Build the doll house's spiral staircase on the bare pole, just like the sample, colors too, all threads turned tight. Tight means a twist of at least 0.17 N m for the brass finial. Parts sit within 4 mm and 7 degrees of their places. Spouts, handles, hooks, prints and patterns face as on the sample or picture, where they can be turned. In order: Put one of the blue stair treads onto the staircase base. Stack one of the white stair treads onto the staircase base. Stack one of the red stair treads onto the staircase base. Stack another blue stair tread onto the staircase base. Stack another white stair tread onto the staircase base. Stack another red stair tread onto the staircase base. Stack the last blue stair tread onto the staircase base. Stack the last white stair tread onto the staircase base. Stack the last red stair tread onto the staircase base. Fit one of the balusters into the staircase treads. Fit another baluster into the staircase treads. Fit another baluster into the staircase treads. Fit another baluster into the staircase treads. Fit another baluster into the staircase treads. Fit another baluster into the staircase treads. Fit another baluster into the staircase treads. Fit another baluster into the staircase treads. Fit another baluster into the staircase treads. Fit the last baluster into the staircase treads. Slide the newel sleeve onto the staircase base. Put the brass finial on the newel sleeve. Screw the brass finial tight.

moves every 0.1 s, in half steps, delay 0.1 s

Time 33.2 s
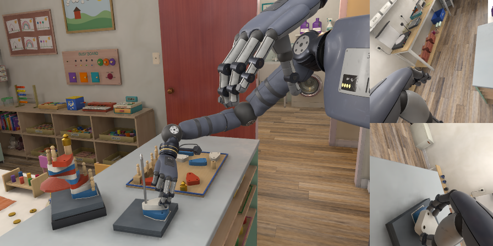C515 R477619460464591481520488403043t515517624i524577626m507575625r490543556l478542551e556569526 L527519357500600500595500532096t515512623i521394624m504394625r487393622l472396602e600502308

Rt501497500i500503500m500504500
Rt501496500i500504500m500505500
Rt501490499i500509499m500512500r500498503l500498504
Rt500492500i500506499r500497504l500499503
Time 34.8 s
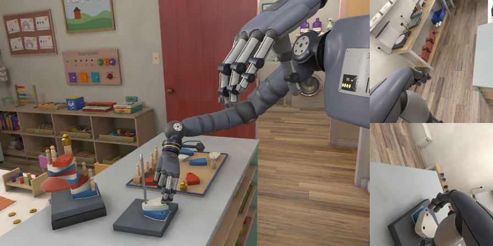C515 R479616462464592485512489401062t515508624i523585625m507586625r490540566l478539560e559568530 L528519357500600500595500532096t515512623i521394624m504394625r487393622l472396602e600502308

R494488518501532493500
R493496520501536493500
R493500520500536494500
R496500521500536494500
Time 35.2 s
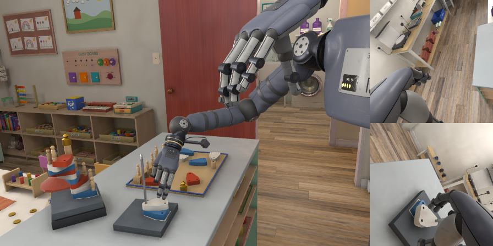C515 R478614466466594494490490401062t515508624i523585625m507586625r490540566l478539560e561568533 L528519357500600500595500532096t515512623i521394624m504394625r487393622l472396602e600502308

R496498521499538492500
R496500521499538492500
R493500520499536492500
R493498520499536492500
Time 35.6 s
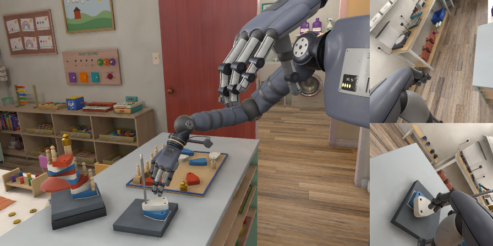C515 R477614471470596502463490408062t515508624i523585625m507586625r490540566l478539560e564568535 L528519357500600500595500532096t515512623i521394624m504394625r487393622l472396602e600502308

R493498520499536492500
R494500522498538494500
R496500521498538494500
R496500521497536493500
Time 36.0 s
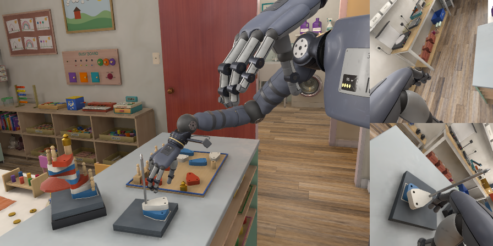C515 R476614476478597508436492424062t515508624i523585625m507586625r490540566l478539560e567571534 L528519357500600500595500532096t515512623i521394624m504394625r487393622l472396602e600502308

R493500520495536493500
R494500522495538493500
R494500522495538493500
R494498522496536495500
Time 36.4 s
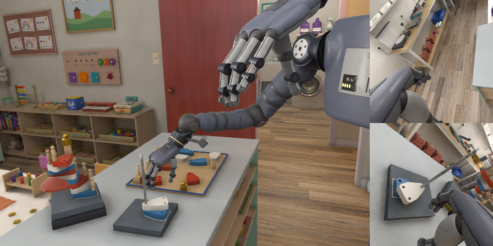C515 R475614481485598509417493445062t515508624i523585625m507586625r490540566l478539560e569574531 L528519357500600500595500532096t515512623i521394624m504394625r487393622l472396602e600502308

R494500522494536496500
R494500522494536496500
R494500522494538496500
R494500522494538496500
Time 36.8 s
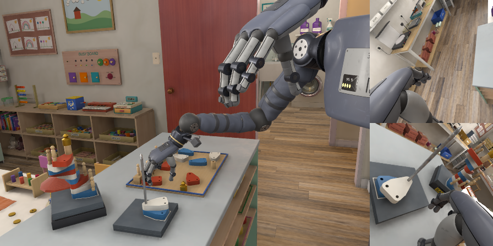C515 R474614485490599508406493466062t515508624i523585625m507586625r490540566l478539560e571577528 L528519357500600500595500532096t515512623i521394624m504394625r487393622l472396602e600502308

R494500522495536498500
R494498522495536498500
R495498524493536499500
R495500524493538499500
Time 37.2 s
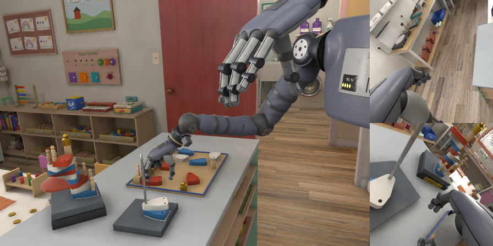C515 R473614490494600505400494493062t515508624i523585625m507586625r490540566l478539560e572580523 L528519357500600500595500532096t515512623i521394624m504394625r487393622l472396602e600502308

R497502523493538499500
R496500521493536499500
R495500524494536500500
R495498524494538500500
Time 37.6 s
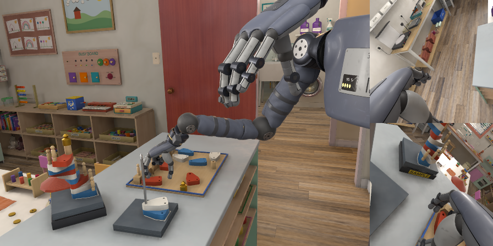C515 R472614495496600501402496521062t515508624i523585625m507586625r490540566l478539560e572583518 L528519357500600500595500532096t515512623i521394624m504394625r487393622l472396602e600502308

R496500521492538501500
R495498524493536503500
R497500523494536502500
R497500523494538502500
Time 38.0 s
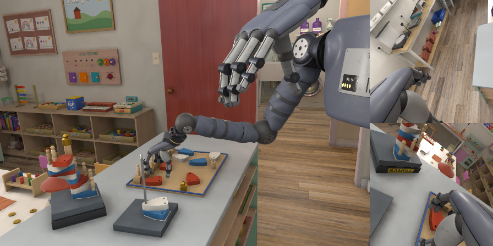C515 R470614501493600496414496551062t515508624i523585625m507586625r490540566l478539560e571585511 L528519357500600500595500532096t515512623i521394624m504394625r487393622l472396602e600502308

R496500521493538503500
R494500522493536503500
R497500523495536504500
R497500523495538504500
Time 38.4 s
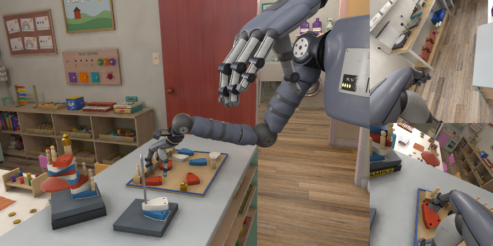C515 R469614505490599493429498570062t515508624i523585625m507586625r490540566l478539560e570585507 L528519357500600500595500532096t515512623i521394624m504394625r487393622l472396602e600502308

R497500523493538505500e489498483
R497500523494536507500
R497500523496536506500
R496500521496538506500
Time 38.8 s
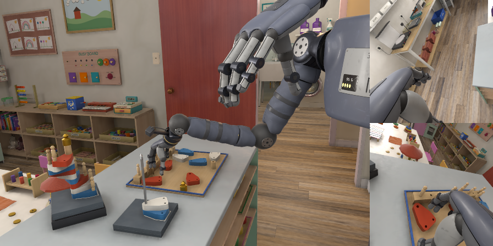C515 R469614510484598493451499587062t515508624i523585625m507586625r490540566l478539560e568585503 L528519357500600500595500532096t515512623i521394624m504394625r487393622l472396602e600502308

R496500521496538506500
R498502520498536505500
R498512520498534505500
R497524519499532507500
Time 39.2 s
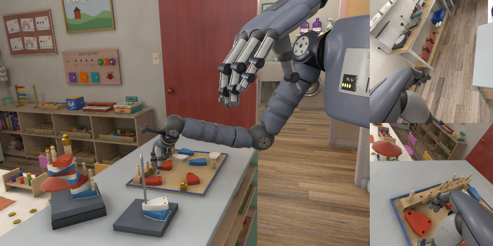C515 R468615514478597495477499597062t515508624i523585625m507586625r490540566l478539560e564584498 L528519357500600500595500532096t515512623i521394624m504394625r487393622l472396602e600502308

R499528513498524505500
R499524507499514503500
R499514503501506502500
hold
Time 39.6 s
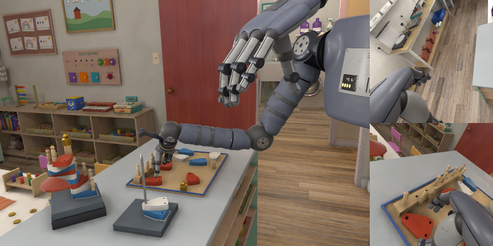C515 R467620517474597498492500600062t515508624i523585625m507586625r490540566l478539560e562584495 L528519357500600500595500532096t515512623i521394624m504394625r487393622l472396602e600502308

R502500499500500500500
R500500500
R500502500
R501514502
R501528502
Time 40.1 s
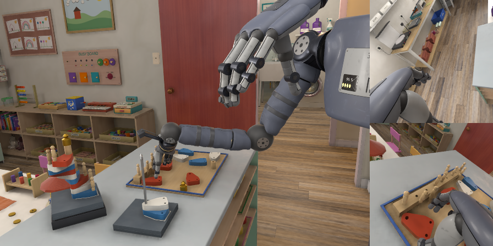C515 R467621517474597498492500600062t515508624i523585625m507586625r490540566l478539560e563584495 L528519357500600500595500532096t515512623i521394624m504394625r487393622l472396602e600502308

R501534502
R500532500t500505500i500495500m500496500
R500526500t500513500i500487500m500488500
R500518500t500513500m500488500
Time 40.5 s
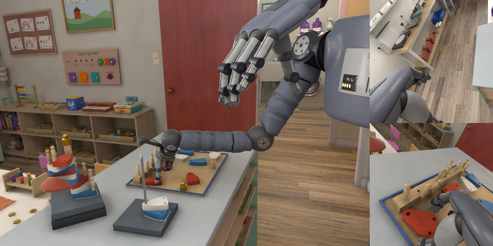C515 R467628517474597498492500600057t515511624i523582625m506583625r490540566l478539560e563584494 L528519357500600500595500532096t515512623i521394624m504394625r487393622l472396602e600502308

Rt500511500i500489500m500488500
Rt500507499i500497499m500499499
Rt501524495i499489498m499492497r500500498l501501498
Rt503540488i498482496m499484494r500500497
